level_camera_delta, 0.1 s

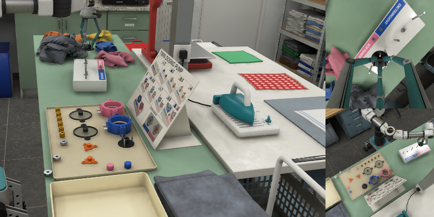R -347 580 2076, -1 100 -1, -94 -1 -34, 16, tips 0 -14 199, 12 8 199, -13 8 199. Base. Camera 752, 3 40 92, 100 -7 0

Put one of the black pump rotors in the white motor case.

R482517526500520499485t500504499i493496498m507496498 B500500500
